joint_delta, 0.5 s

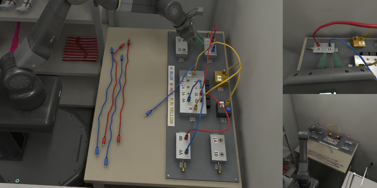R joints -24 48 65 -24 32 35, 782 206 903, 63 5 -77, 10 -100 2, 21. Torso joints 329. Base. Camera 584 -811 1948, -3 57 -82, 100 5 0

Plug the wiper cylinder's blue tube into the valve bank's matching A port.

R501393584652652330500 B500500500
